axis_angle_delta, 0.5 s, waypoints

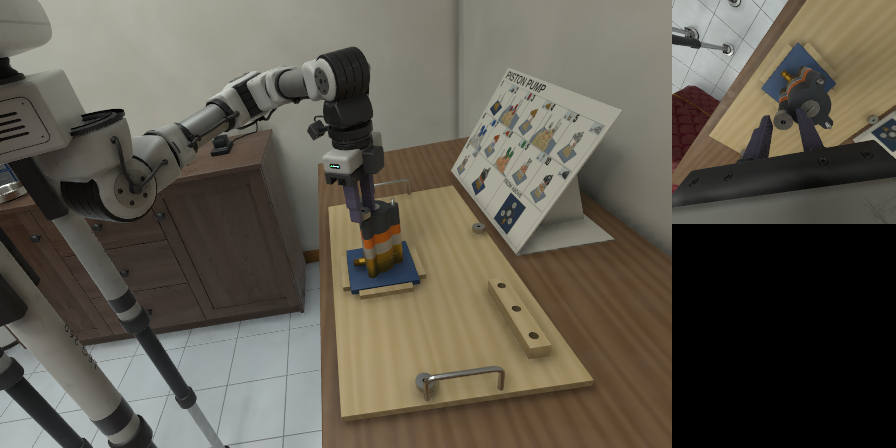R 607 -141 178, 0 0 -100, 84 54 0, 34. Base. Camera 377 -665 504, 27 81 -52, 90 -41 -17

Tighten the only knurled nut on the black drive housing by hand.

position: 0.0 -0.1 -0.1; rotation: 0.00 0.00 1.00 62.2
